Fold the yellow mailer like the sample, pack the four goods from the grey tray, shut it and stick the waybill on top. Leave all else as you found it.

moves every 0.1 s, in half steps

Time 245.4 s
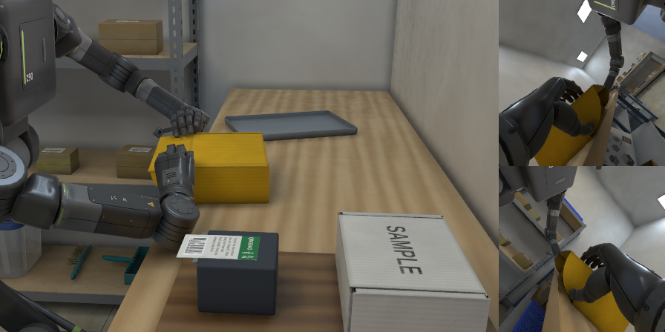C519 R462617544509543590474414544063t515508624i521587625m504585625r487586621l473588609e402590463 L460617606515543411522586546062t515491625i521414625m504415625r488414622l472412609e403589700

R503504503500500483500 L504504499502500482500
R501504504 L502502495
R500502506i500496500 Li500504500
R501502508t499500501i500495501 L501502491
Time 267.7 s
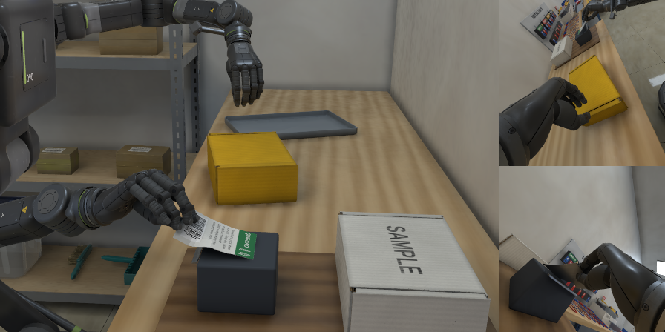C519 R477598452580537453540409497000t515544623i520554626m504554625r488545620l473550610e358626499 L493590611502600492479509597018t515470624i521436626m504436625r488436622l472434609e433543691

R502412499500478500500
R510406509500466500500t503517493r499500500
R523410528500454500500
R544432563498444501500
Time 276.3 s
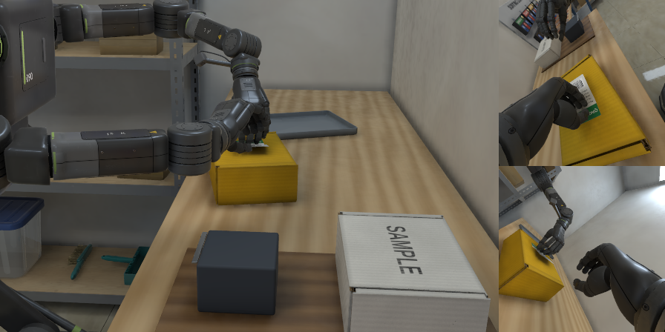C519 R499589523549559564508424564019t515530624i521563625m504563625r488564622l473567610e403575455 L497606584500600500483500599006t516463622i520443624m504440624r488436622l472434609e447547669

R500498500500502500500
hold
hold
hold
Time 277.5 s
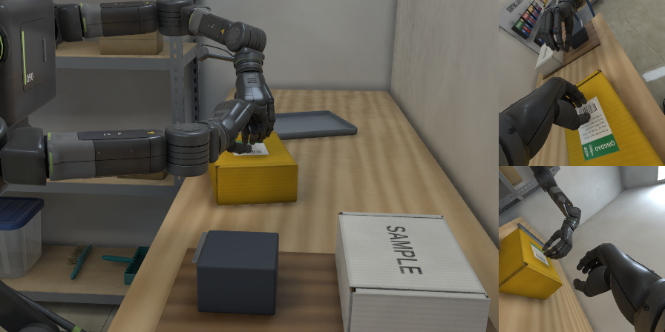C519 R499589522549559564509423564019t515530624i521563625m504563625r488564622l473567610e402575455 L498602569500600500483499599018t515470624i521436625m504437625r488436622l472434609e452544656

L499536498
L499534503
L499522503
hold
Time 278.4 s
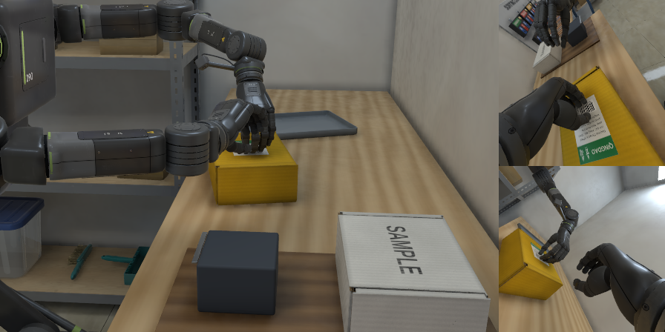C519 R499589522549559564509423564021t515529624i521564625m504565625r488565622l473568610e402575455 L499606569500600501483499599019t515470624i521435625m504436625r488435622l472433609e452547654

Rt500487500i500513500m500513500r500510500l500511500 L492444520496500499500t499519499i500486500m499482499r500490500l500488500
Rr500509500l500508499 L484426549489496498500t500511500m500489500r500491500l500491500
L471434589483494495500t501503500i500496500m500496500e461474610
L462450623476492494500m501501501
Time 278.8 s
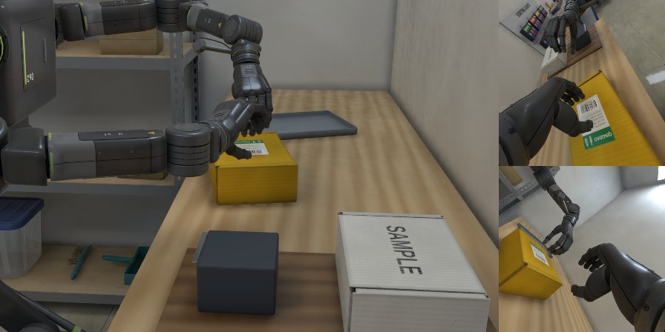C519 R499589522549559564508423564046t514516624i521577625m504577625r488577622l473579609e402575455 L496596576501600495481505598049t515486624i521422625m504420625r488423622l472420610e448542665

Rl500501500 L458460641472492493500
L456468646471492496500m500501500
L457470646473492495500
L456468646472492493500
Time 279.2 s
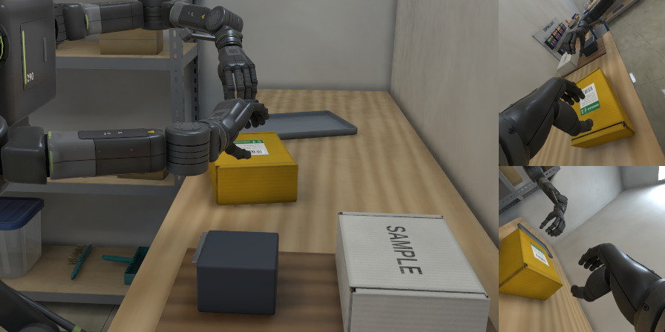C519 R499589523549559564509423564047t515516624i521577625m504577625r488578622l473580609e402575455 L489589602507597477477523594047t515484624i521422625m504422625r488422622l472420610e431545693

L455470644472492493500
L456470646473490495500
L466476617477492496500
L482486566
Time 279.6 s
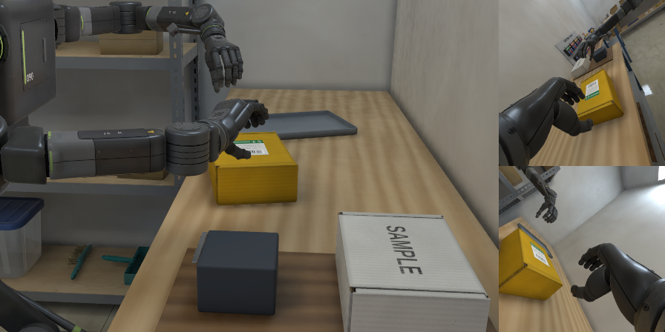C519 R499589523549559564508423564047t515516624i521577625m504577625r488578622l473580609e402575455 L481583627513591462472541587047t515484624i521422625m504422625r488422622l472420610e407550710

L494494519
hold
hold
hold
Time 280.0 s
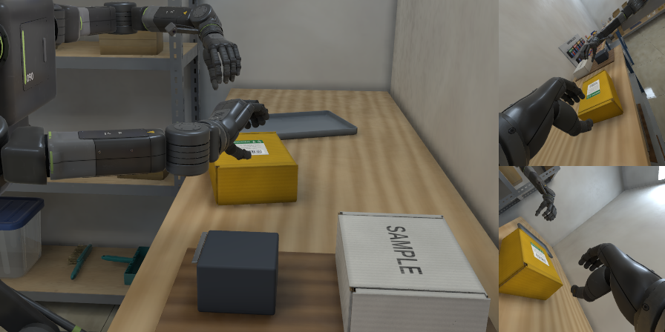C519 R499589523549559564509423564047t515516624i521577625m504577625r488578622l473580609e402575455 L481582630513591460472542586047t515484624i521422625m504422625r488422622l472420610e405551711

hold
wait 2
R499498498
L496500499
hold
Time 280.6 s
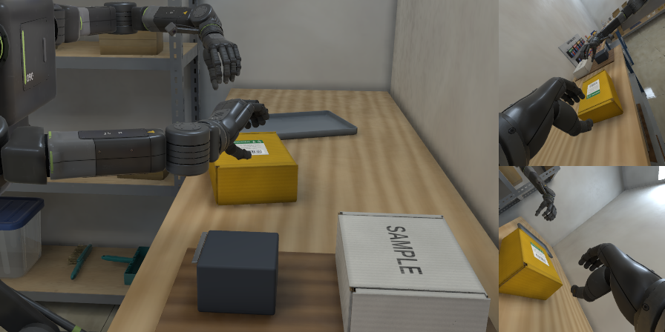C519 R499589522549559564509424564047t515516624i521577625m504577625r488578622l473580609e402575455 L480582630513591460472542586047t515484624i521422625m504422625r488422622l472420610e405551711

R497498499
L498498501
hold
hold
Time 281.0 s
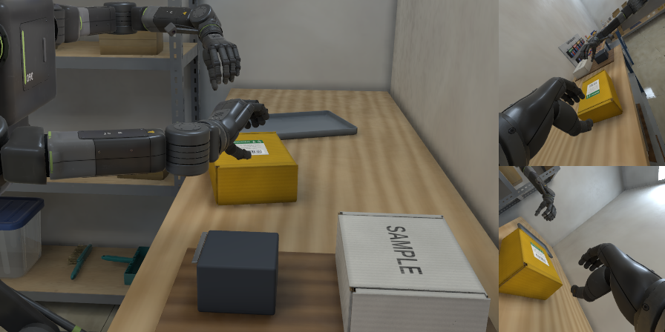C519 R499589522549559564509423564047t515516624i521577625m504577625r488578622l473580609e402575455 L480583630513591460472542586047t515484624i521422625m504422625r488422622l472420610e405551712

R498498501
hold
hold
hold
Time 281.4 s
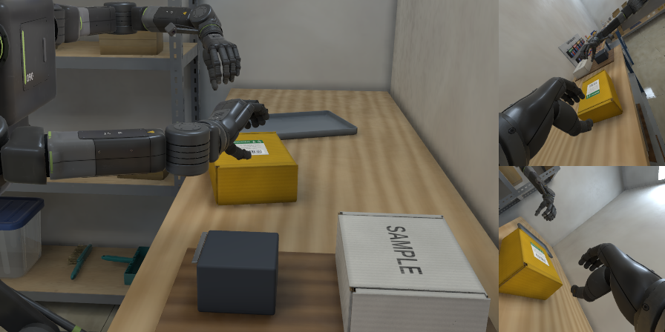C519 R499589522549559564509424564047t515516624i521577625m504577625r488578622l473580609e402575455 L480583630513591460472542586047t515484624i521422625m504422625r488422622l472420610e405551712

done
